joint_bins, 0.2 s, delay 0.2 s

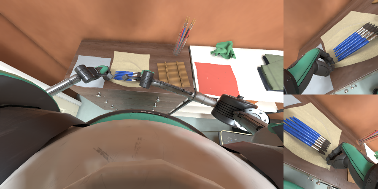R joints 39 20 -79 102 6 -81 77, 386 42 168, -3 0 -100, 100 5 -3, 0, tips 15 40 126, 23 48 125, 6 50 126, -10 43 56, -22 42 51. L joints -14 58 -17 121 17 -53 50, 376 283 175, -1 0 -100, -100 -4 1, 0, tips 16 -42 123, 23 -55 124, 6 -54 124, -10 -43 56, -22 -42 51. Torso joints 355. Base. Head 9 66. Camera 71 9 720, 38 6 -92, 15 -99 0

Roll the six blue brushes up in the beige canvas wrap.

128 129 129 132 126 124 129 0 128 128 128 128 128 128 128 128 128 128 128 128 128 128 128 127 128 128 128 128 128 128 0 128 128 128 128 128 128 128 128 128 128 128 128 128 128 128 128 128 128 128 128 128
